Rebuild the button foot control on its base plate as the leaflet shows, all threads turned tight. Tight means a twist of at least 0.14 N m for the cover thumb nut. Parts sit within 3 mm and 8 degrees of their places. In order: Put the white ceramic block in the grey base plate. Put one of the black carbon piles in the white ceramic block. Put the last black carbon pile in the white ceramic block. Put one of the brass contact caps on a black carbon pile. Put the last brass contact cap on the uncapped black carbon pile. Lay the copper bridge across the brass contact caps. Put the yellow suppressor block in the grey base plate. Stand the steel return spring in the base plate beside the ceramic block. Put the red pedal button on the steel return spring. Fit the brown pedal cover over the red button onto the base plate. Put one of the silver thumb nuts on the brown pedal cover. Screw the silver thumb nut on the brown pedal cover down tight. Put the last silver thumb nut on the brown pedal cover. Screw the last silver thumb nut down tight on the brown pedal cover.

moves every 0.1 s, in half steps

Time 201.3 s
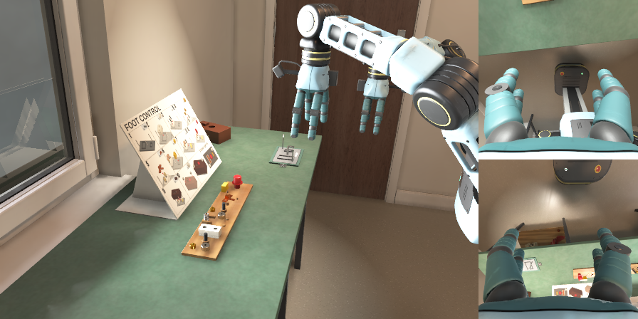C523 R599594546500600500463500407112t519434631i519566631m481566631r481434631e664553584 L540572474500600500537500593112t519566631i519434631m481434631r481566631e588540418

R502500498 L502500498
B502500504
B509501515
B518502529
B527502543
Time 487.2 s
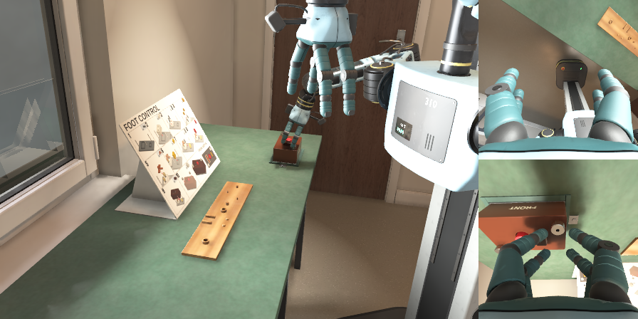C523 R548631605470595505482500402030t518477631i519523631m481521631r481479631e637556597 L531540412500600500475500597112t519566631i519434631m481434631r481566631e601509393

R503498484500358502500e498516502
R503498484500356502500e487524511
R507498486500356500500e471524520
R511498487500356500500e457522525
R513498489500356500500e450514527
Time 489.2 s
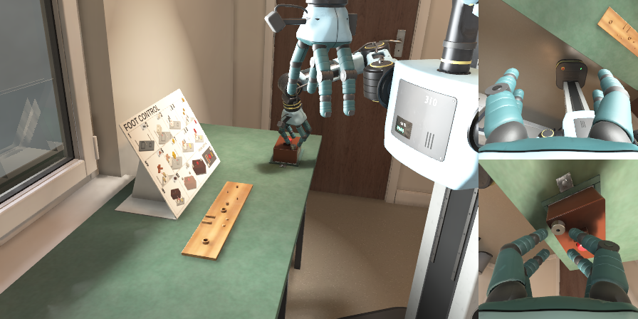C523 R554631608516595526415500553030t518477631i519523631m481522631r481478631e617557606 L531540412500600500475500597112t519566631i519434631m481434631r481566631e601509392

R490510505500386500500e533482488
R492510502500416500500e523488491
R496508500500452500500
hold
hold
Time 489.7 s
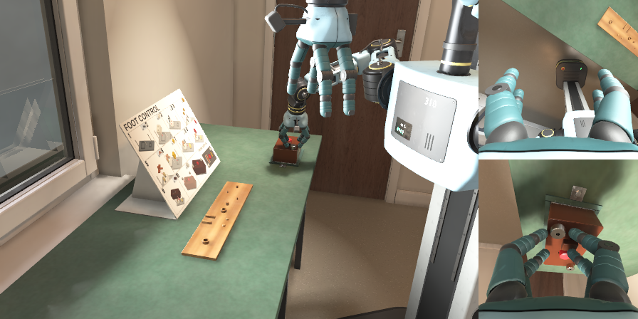C523 R552633609502595531400500507030t518477631i519523631m481522631r481478631e622554604 L531540412500600500475500597112t519566631i519434631m481434631r481566631e601509393

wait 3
Rt500506500i500495500m500495500r500505500
R502498498t500511500i500489500m500489500r500511500
Ri500489500
Rt500504498i500493498m500493498r500507498
Rt500511494i500483492m500486493r500514493
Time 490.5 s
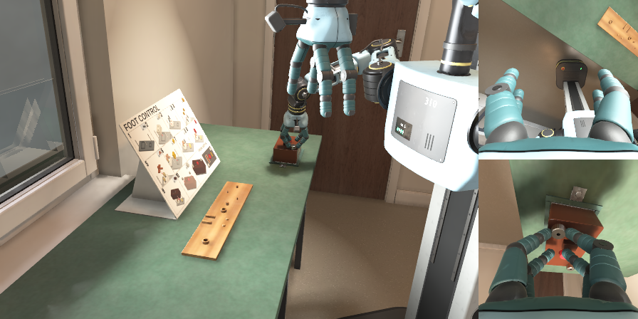C523 R552633609502595531400500507018t518484632i519517632m481513631r481487631e622554604 L531540412500600500475500597112t519566631i519434631m481434631r481566631e601509393

Rt500518490i500472484m500477486r500523486
R502498498500502500500t500519491i500472484m500478487r500522487
R506496498500520500500t500521491i500470484m500482490r500518490
R508496498500544500500
R512496495500582500500e471516510
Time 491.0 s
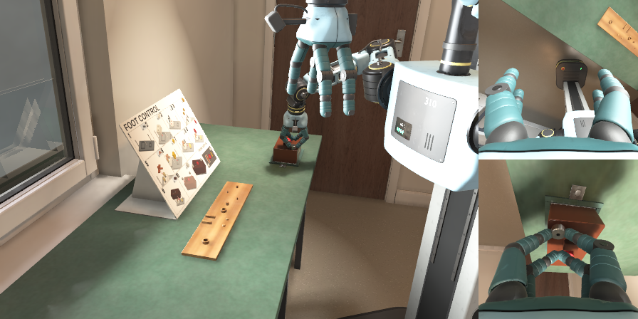C523 R553633609506595530402500518015t518485630i519516630m481505626r481495626e620554604 L531540412500600500475500597112t519566631i519434631m481434631r481566631e601509393

R514496493500614500500e463524512
R513498489502634500500e461526512
R513498487502640500500e469522510
R511498483502642500500e474518506
R507496484500642500500e488518505
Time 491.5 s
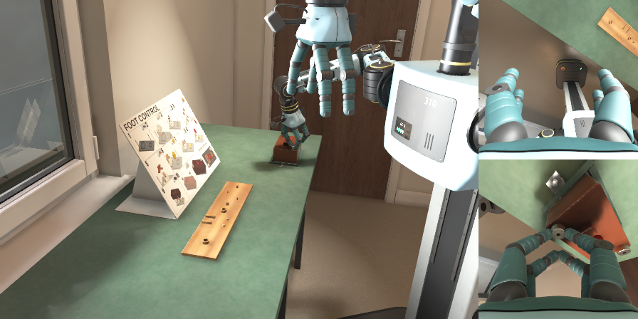C523 R556633606528595513458500591015t518485630i519516631m481505627r481495627e613559607 L531540412500600500475500597112t519566631i519434631m481434631r481566631e601509393

R503496482500642500500e498514500 Le498502500
R501498482500642500500e510512499
R497498482502642500500e520512495
R495496484502642500500e530510494
R491498487500642500500e540508492
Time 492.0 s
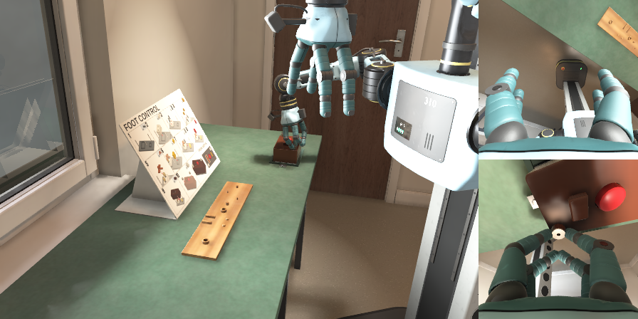C523 R555633602525595482560500580015t518485630i519516631m481505627r481495627e616562606 L531540412500600500475500597112t519566631i519434631m481434631r481566631e601509393

R489498489500644500500e547506487
R488498493500644500500e551504485
R486496495500642500500e557502481
R486498499500642500500e559500476
R486498501500642500500e559496474
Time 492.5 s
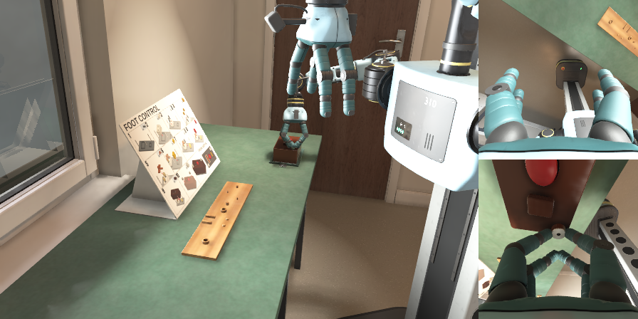C523 R551633601496595469599499484015t518485630i519516631m481505627r481495627e627563603 L531540412500600500475500597112t519566631i519434631m481434631r481566631e601509393

R488498505500642500500e553490475
R491500509502642500500e547486475
R493500510502644502500e543478475
R495498510502638502500e527474482
R497498510500614502500e517480489
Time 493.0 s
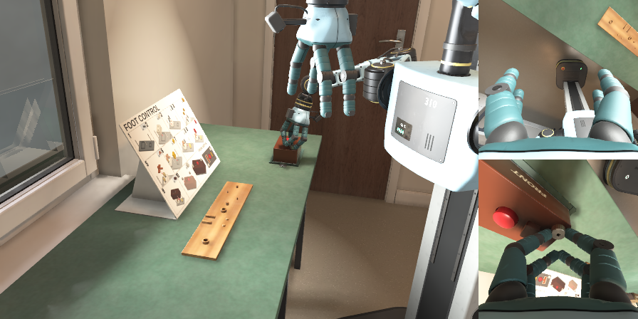C523 R548633604471595490533500405015t518485630i519516631m481505627r481495627e636559598 L531540412500600500475500597112t519566631i519434631m481434631r481566631e601510393

R498498506500584502500
R500498504500550502500
hold
hold
hold
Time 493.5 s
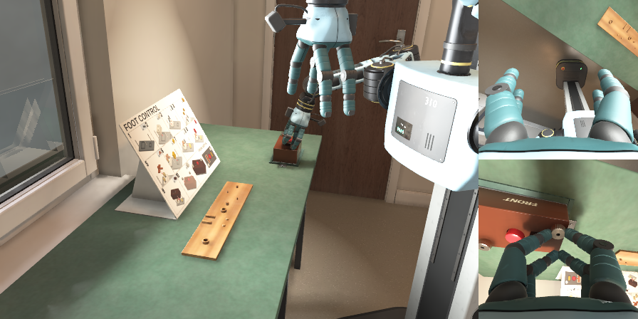C523 R548633605469595502494500400015t517485630i519516631m481505627r481495627e637557597 L531540412500600500475500597112t519566631i519434631m481434631r481566631e601509393

hold
R502498498500512500500
R502498500500524500500
R502498502500528500500
R502498500500526500500
R502498500500518500500
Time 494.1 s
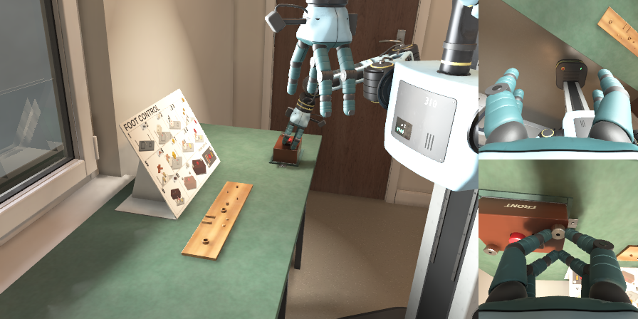C523 R548633606469595506481500402015t517485630i519516630m481505627r481495627e637557597 L531540412500600500475500597112t519566631i519434631m481434631r481566631e601509393

hold
hold
Rt502520491i499470484
Ri499470484
R500498498500504500500i499470484
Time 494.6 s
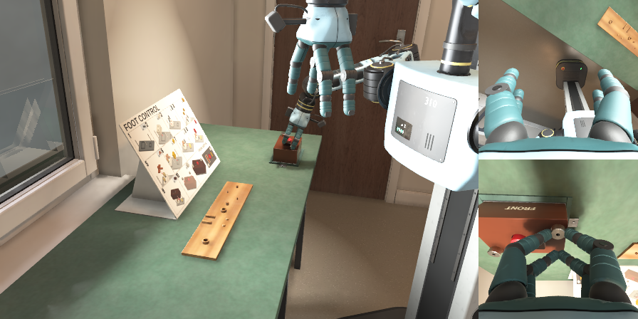C523 R548633606470595507478500403015t518484631i519515630m481505627r481495627e637557597 L531540412500600500475500597112t519566631i519434631m481434631r481566631e601509393

R502498500500514500500i499470484
R502498500500524500500i499470484e498504502
R502498502500528500500i499470484
R502498502500526500500i498470484
R502498500500518500500i498470483
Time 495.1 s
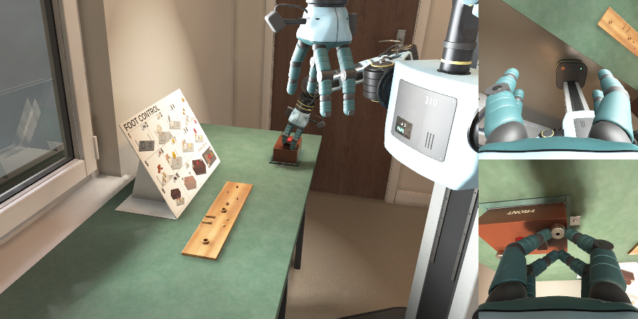C523 R548633606471595511464500407014t518485631i519515630m481505627r481495627e636557597 L531540412500600500475500597112t519566631i519434631m481434631r481566631e601509392

Ri498471484
Ri498471484
Ri498472484
Ri498472484
Rt500515494i499478489m500486493r500514493
R506498498500500500500t500505498i500492497m500495498r500505498
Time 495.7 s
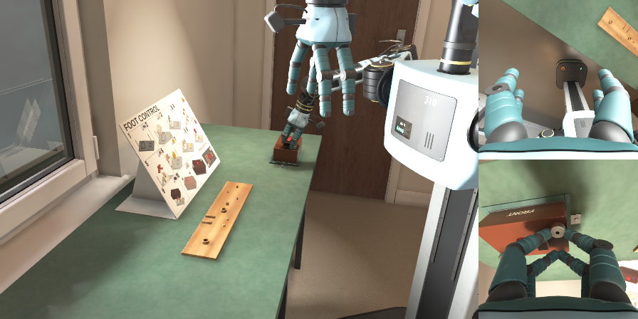C523 R548633606471595512461500408014t518484631i519515630m481505627r481495627e636557598 L531540412500600500475500597112t519566631i519434631m481434631r481566631e601509392

R506496498500498500500t500499500i500501500m500501500r500499500
Rt500497500i500503500m500503500r500497500
R504498498t500495500i500505500m500505500r500495500
Rt501494500i500506500m500510502r500490502
Ri500506500m500512503r500488503
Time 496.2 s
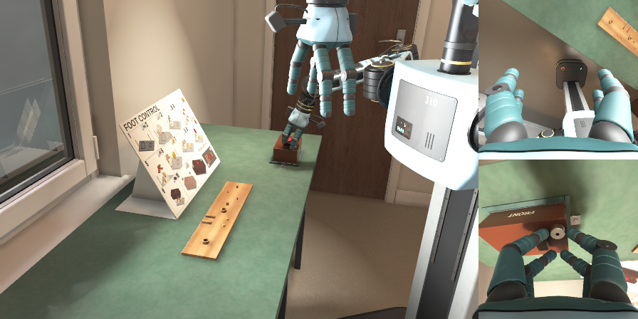C523 R548633606471595512461500408027t518478631i519521631m481512628r481488628e637557597 L531540412500600500475500597112t519566631i519434631m481434631r481566631e601509392

Rt500498500i500503500m500511503r500489503
R502496500t500501500
R502484500t500501500m500504501r500496501
R502468498m500503501r500497501
R506442498500498498500e513494489
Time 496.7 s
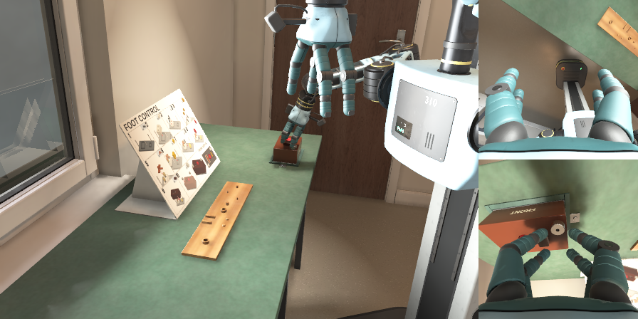C523 R548630606472595512462500408029t519477631i519523631m481522631r481478631e637557597 L531540412500600500475500597112t519566631i519434631m481434631r481566631e601509392

R510418495500494496500t500494500i500506500m500508500r500492500e517492487
R521410491495482488500t500485500i500515500m500516500r500484500e519490487
R533412486493472482500e517522491
R543426481493466476500t500490500e506536498
R545434481494464474500
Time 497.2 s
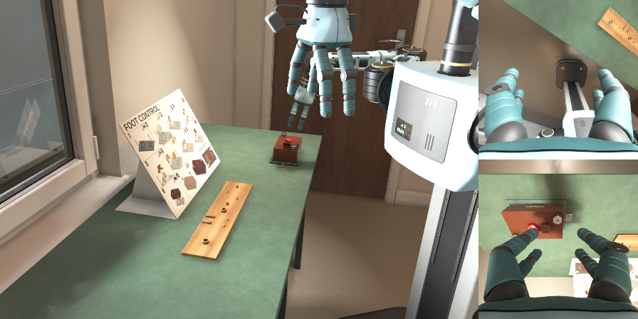C523 R554612604481598505477500403057t519463631i519536631m481536631r481464631e641558595 L531540412500600500475500597112t519566631i519434631m481434631r481566631e601510393

R545442481494464474500
R543448481496466474500
R537454484497470478500
R531462486499474480500
R523474491499482486500
